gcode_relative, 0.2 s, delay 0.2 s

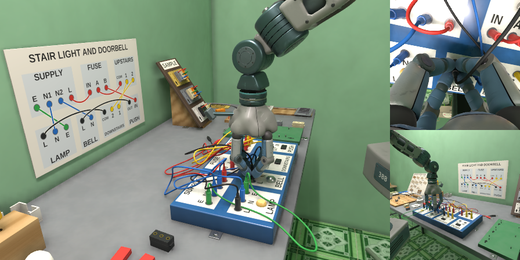R 418 -140 75, 0 0 -100, -93 -37 0, 9, tips 0 -13 158, 14 0 158, 0 15 158, -14 0 158. Base. Camera 651 449 396, -16 -93 -33, -98 18 -5

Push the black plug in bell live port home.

G91 G1 X0.0 Y0.0 Z0.0 A0.0 B0.0 C0.0 S0.0
M100 (thumb) 0.0 24.7 -19.7
M100 (index) -34.0 0.0 -33.7
M100 (middle) 0.0 -33.7 -32.1
M100 (ring) 34.1 0.0 -33.5
